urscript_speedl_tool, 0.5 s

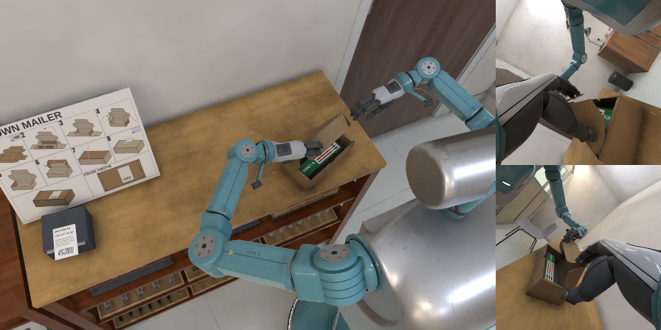R 392 1022 775, -50 85 -18, -76 -53 -39, 66, tips 15 7 124, 21 87 125, 4 87 125. L 197 1045 638, 46 81 36, -86 51 -5, 84, tips 12 1 125, 21 -94 126, 4 -101 125. Base. Camera 1964, 3 87 50, 100 -3 0

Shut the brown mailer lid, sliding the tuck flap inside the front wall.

speedl(in_tool([-0.021, -0.028, 0.014, 0.21, 0.00, 1.22]), a=5) # right
rq_move(79) # right
set_thumb([0.000, 0.000, 0.000]) # right
set_index([0.000, 0.000, 0.000]) # right
set_middle([0.000, 0.000, 0.000]) # right
speedl(in_tool([0.000, 0.000, 0.000, 0.00, 0.00, 0.00]), a=5) # left
rq_move(73) # left
set_thumb([0.000, 0.000, 0.000]) # left
set_index([0.000, 0.002, 0.001]) # left
set_middle([0.002, 0.001, 0.001]) # left
set_base([0.000, 0.000, 0.000])
